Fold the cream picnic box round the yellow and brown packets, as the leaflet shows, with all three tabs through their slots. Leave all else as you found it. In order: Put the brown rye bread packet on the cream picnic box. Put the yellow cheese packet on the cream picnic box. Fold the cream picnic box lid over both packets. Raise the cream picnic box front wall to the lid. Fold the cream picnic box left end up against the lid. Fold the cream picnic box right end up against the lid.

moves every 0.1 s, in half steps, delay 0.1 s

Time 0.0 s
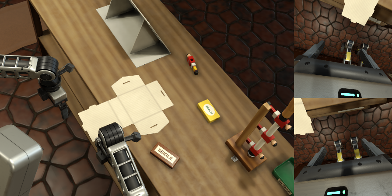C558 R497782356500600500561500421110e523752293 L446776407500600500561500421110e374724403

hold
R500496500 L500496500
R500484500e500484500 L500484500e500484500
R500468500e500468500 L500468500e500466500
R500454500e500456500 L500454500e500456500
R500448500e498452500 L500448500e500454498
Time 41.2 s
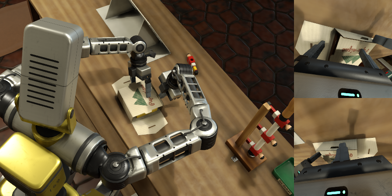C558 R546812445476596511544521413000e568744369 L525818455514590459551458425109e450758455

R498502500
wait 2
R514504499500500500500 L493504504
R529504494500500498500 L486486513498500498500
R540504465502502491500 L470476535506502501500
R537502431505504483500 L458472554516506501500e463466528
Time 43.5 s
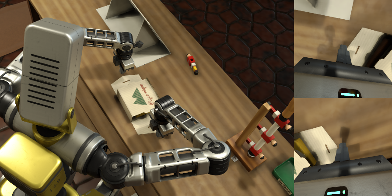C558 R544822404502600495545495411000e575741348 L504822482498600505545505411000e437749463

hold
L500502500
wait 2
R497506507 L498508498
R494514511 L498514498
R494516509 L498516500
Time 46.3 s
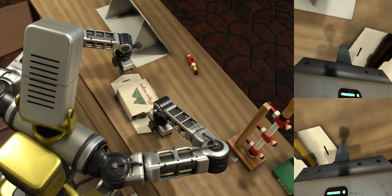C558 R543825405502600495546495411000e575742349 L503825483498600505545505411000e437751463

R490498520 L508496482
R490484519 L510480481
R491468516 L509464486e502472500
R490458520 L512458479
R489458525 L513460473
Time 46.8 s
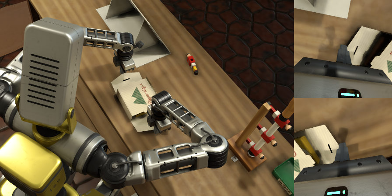C558 R541820408503600494545493411000e574741353 L505819480497600506546506411000e437748463

R486460530 L516466468
R485464534 L517472464
R481474539 L520480459
R480484543e485484538 L523488454
R477494546e484490542 L525498452
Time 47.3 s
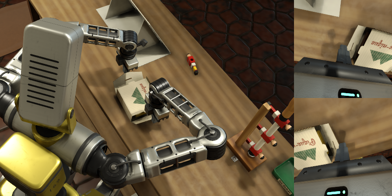C558 R538810415503600494545494411000e572736358 L508809473498600506546507411000e439742463

R480500541 L520502461
R482500532 L516498468
R487500525 L511500475
R490500520 L510500481
R493500516 L508500482
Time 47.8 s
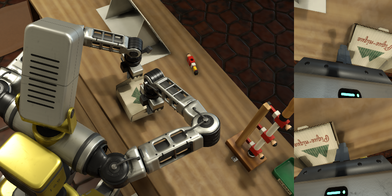C558 R533810424502600495546494411000e568735368 L513810464497600505545506411000e443742461

R496500509 L504500491
hold
hold
R507492486 L495492513
R515478466502500500510 L482480530498500500510
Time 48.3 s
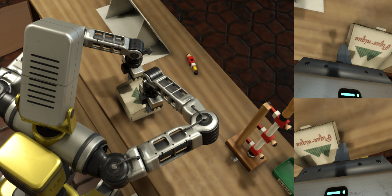C558 R533809425502600495546494411000e568735369 L513809463497600505545506411000e444742460

R516456448500500500509 L466456544500500500509
R507440443500500502533 L457440540500500498534e453460518
R499444455502500502500 L463442526498500498500e456462513
R494458471502500502540 L473456510496500499540
R492468481502500502534 L482468502496500499534
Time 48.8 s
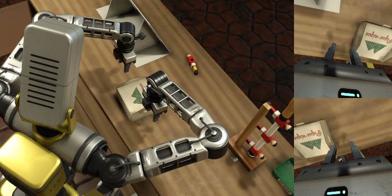C558 R534797413502600497546497411056e572731356 L504797472499600503545504411058e434735464

R491472488502500502540 L484474501496500499540
R492474489502500502533 L486476501496500499533
R492480489502500502500 L488478500
R494488493502500502500 L492486500
hold
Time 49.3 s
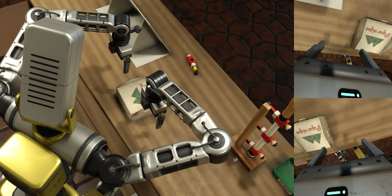C558 R532790410500600500546500411110e572728351 L500790472500600500545500411110e429732465

hold
hold
hold
hold
hold
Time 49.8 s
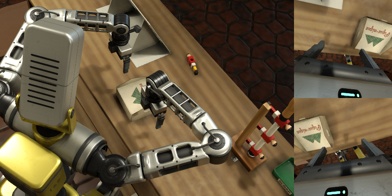C558 R532790410500600500546500411110e573728350 L500790472500600500545500411110e429732465

hold
hold
hold
hold
hold
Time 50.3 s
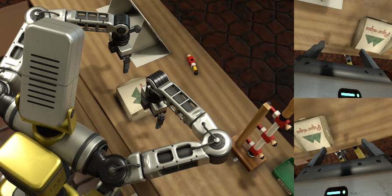C558 R532790410500600500546500411110e573728350 L500790472500600500545500411110e429732465

done
